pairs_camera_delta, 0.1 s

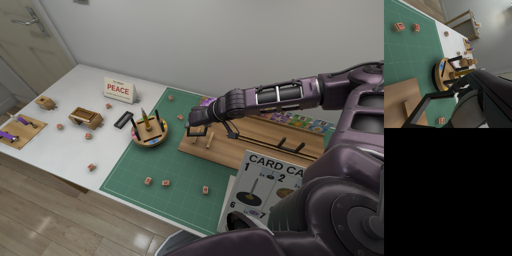R 19 -8 624, -3 22 98, -100 5 -4, 50, tips 13 -4 105, 13 79 105, 5 37 53, -8 36 47, -18 35 43. Base. Head -26 54. Camera 1427, 0 -59 -81

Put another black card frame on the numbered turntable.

position x=-63 y=-4 z=-4 rotation rx=-1.1 ry=-3.3 rz=-6.2 grip=-15 thumb thumb_x=+0 thumb_y=+12 thumb_z=+2 index index_x=+0 index_y=-14 index_z=+1 middle middle_x=+0 middle_y=+0 middle_z=+0 ring ring_x=+0 ring_y=+0 ring_z=+0 little little_x=+0 little_y=+0 little_z=+0 | base forward=+0 left=+0 turn_left=+0.0 | head pan=+0.1 tilt=+0.0
